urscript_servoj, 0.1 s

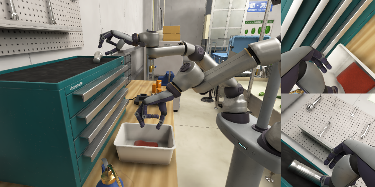R joints -15 46 52 -111 18 92, 826 -143 409, 77 -3 -63, 63 -2 78, 29, tips 16 29 136, 25 75 138, 6 75 138, -11 27 72. L joints -16 31 105 -89 26 64, 640 151 135, 18 24 -95, -95 28 -11, 46, tips 16 -20 136, 25 -83 137, 5 -82 138, -11 -30 88. Camera 747 703 464, -12 -94 -33, -99 12 -1
servoj([-0.2538, 0.8078, 0.9085, -1.9421, 0.3219, 1.6096]) # right
rq_move(184) # right
set_thumb([0.016, 0.029, 0.136]) # right
set_index([0.025, 0.075, 0.138]) # right
set_middle([0.006, 0.075, 0.138]) # right
set_ring([-0.011, 0.027, 0.072]) # right
servoj([-0.2718, 0.5393, 1.8247, -1.5474, 0.4547, 1.1090]) # left
rq_move(144) # left
set_thumb([0.016, -0.020, 0.136]) # left
set_index([0.025, -0.083, 0.137]) # left
set_middle([0.005, -0.082, 0.138]) # left
set_ring([-0.011, -0.030, 0.088]) # left

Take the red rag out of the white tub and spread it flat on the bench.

servoj([-0.2718, 0.7176, 1.0378, -2.0431, 0.3547, 1.7218]) # right
rq_move(147) # right
set_thumb([0.017, 0.021, 0.137]) # right
set_index([0.025, 0.082, 0.138]) # right
set_middle([0.005, 0.082, 0.138]) # right
set_ring([-0.011, 0.029, 0.082]) # right
servoj([-0.2718, 0.5390, 1.8250, -1.5482, 0.4548, 1.1098]) # left
set_thumb([0.017, -0.020, 0.137]) # left
set_index([0.026, -0.083, 0.137]) # left
set_ring([-0.011, -0.030, 0.089]) # left
